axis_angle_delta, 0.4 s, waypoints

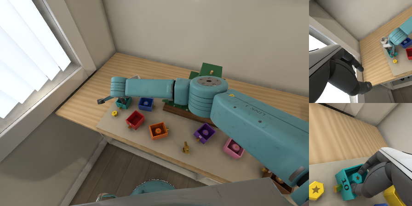R 565 106 804, 0 1 -100, 99 13 0, 13, tips 15 27 124, 15 66 125, 7 44 66. L 329 291 1173, 0 -1 -100, -99 17 0, 18, tips 15 -24 124, 15 -70 126, 6 -43 74. Base. Camera 156 -8 1314, 59 -7 -81, -12 -99 0

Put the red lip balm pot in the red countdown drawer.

right position: 0.0 0.0 1.5; gripper: 1.8; thumb: 0.0 -0.2 0.0; index: 0.0 0.3 0.0; middle: 0.0 0.0 0.3
left position: 0.0 0.0 0.0; gripper: 1.8; thumb: -0.1 -0.1 0.0; index: 0.0 0.0 0.0; middle: -0.1 0.0 0.0
base: 0.0 0.0 0.0
